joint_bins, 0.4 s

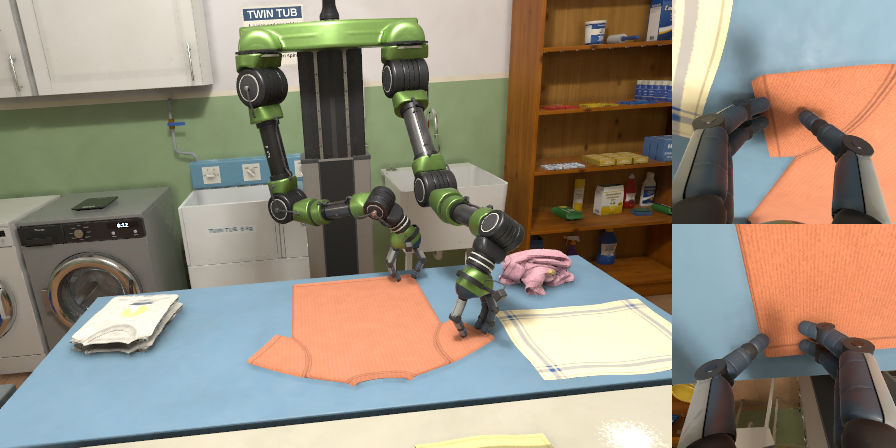R joints -51 4 100 25 -73 139, 337 163 871, 0 0 -100, 1 -100 0, 32, tips 0 -25 146, 12 24 147, -12 24 147. L joints 10 31 62 39 -85 101, 667 249 872, 0 0 -100, 36 -93 0, 32, tips 0 25 146, 12 -24 146, -12 -24 146. Torso joints 678. Base. Camera 1620 -101 1458, -95 5 -31, 7 100 -6

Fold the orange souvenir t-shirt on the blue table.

128 128 126 128 130 127 64 128 128 128 128 128 128 128 128 128 128 128 125 128 130 126 65 128 128 128 128 128 128 128 128 128 128 128 128 128
